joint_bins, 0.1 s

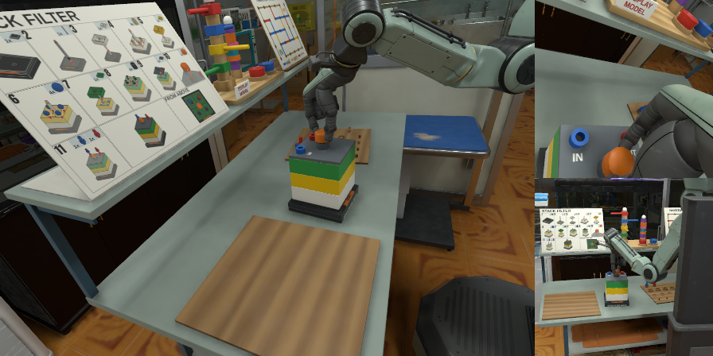R joints -39 23 94 -32 -104 62, 581 285 214, -6 6 -100, 82 -56 -8, 19, tips 20 29 149, 20 80 150, 8 54 76, -13 51 67. Torso joints 834. Base. Camera 316 914 494, 50 -70 -50, -85 -52 -12

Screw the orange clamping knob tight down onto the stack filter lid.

128 129 126 127 125 135 7 128 128 128 128 128 128 128 128 128 128 128 128 128 128 128 128
